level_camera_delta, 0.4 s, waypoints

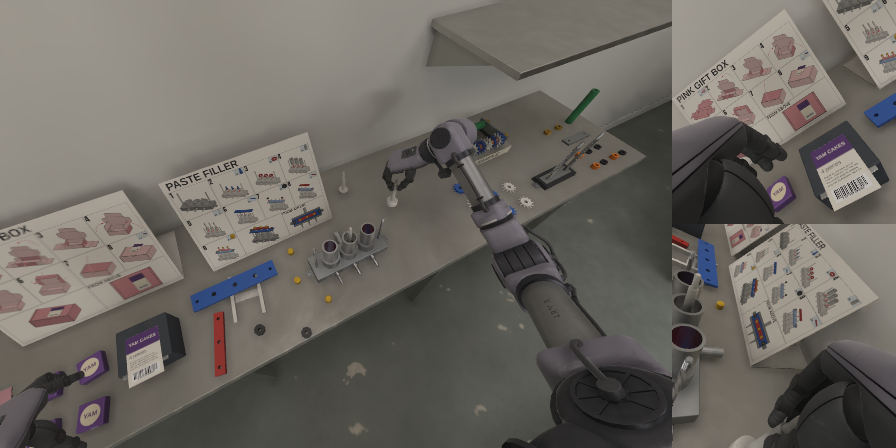R 178 605 513, -1 100 0, -98 -1 21, 4, tips 16 35 124, 21 55 125, 5 54 126, -12 42 56, -27 38 52. L -456 559 -34, 0 100 0, 56 0 -83, 96, tips 15 12 123, 26 -105 124, 5 -106 125, -16 -106 122, -40 -102 103. Base. Head -34 58. Camera 776, 0 85 53, 100 0 0

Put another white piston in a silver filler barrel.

R446431422500502500496t500511497i500496498m500495498r500500501l500501499 L500500500 B500500500
